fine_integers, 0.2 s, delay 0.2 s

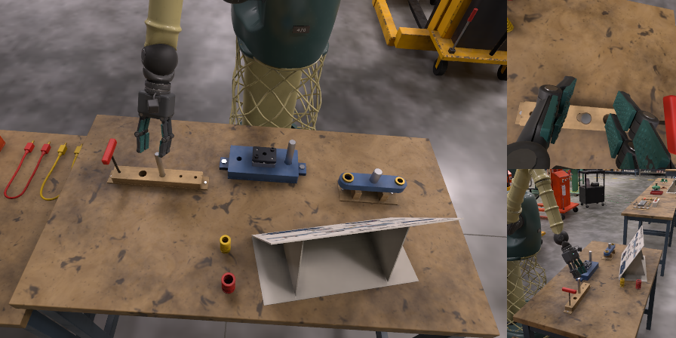R 651 -496 1032, 50 -18 -85, -34 -94 0, 48. Camera 1292 -349 1744, -60 12 -79, 13 99 6
65147,-49581,103157,28854,-5110,8311,4816

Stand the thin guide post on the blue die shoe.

65019,-49608,102568,28825,-5107,8332,4816
